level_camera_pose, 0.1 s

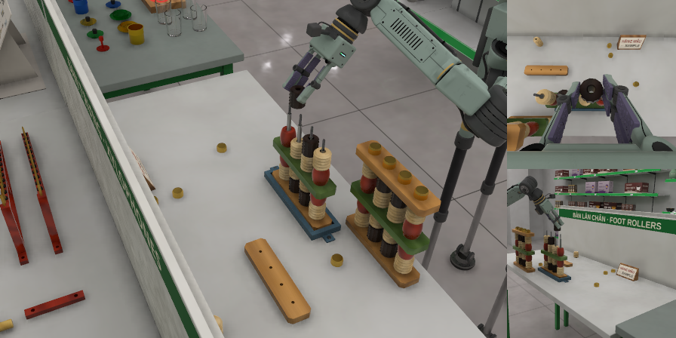R 105 715 1126, -58 77 -27, -43 0 90, 37. Base. Camera 1021, 0 64 77, 100 0 0
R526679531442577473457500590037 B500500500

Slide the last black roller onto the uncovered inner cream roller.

R528679528442577472457500590028
